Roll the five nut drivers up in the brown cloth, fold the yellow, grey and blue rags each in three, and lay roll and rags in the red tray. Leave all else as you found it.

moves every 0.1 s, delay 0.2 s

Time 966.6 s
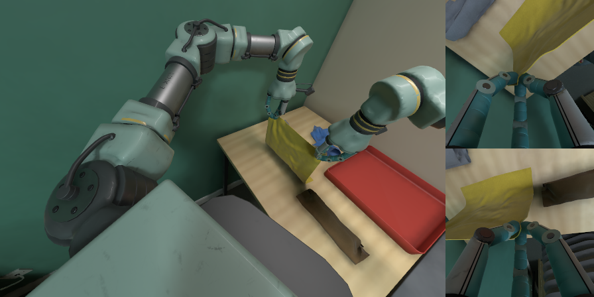C551 R578597321494599515468513406000t500492648i505505648m495505648e617538251 L552597372502600498521497402000t500506648i508494649m493497648e483532354

R480516487 L479516487498501507500
R479516488499500502500 L479517487498501507500
R479516488499500502500 L479516487498501507500
R478517488498501503500 L479516488497501507500
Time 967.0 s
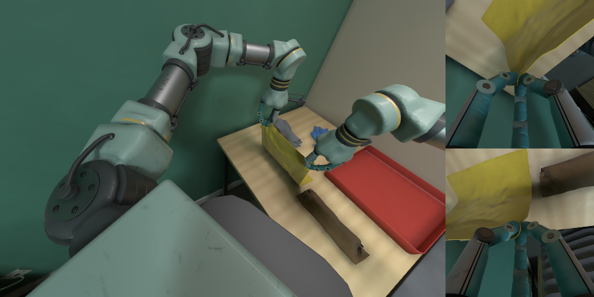C551 R571603317492599514468511406000t500492648i505505648m495505648e617543252 L544603368493600494520496402000t500506648i508494649m493497648e480533356

R479516487 L479516488497501507500
R478517487498501503500 L479516488497501507500
R479516488 L479516488498501507500
R479517488499500503500 L479516487498501507500
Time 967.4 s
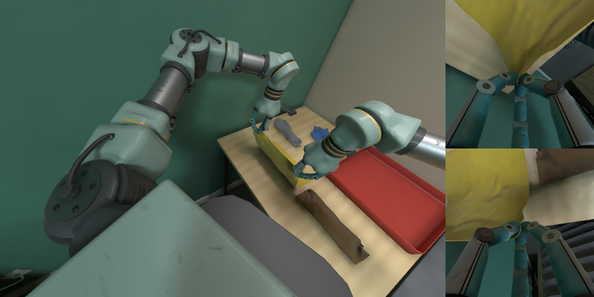C551 R563610313489599512466508406000t500492648i505505648m494505648e617548253 L537610364485598491519494402000t500506648i508494649m493497648e478535357

R479516487499500502500 L479517488498501507500
R479516487499500503500 L479516488497501507500
R479516488499500502500 L479516488498501507500
R479516488499501503500 L480516488498501507500
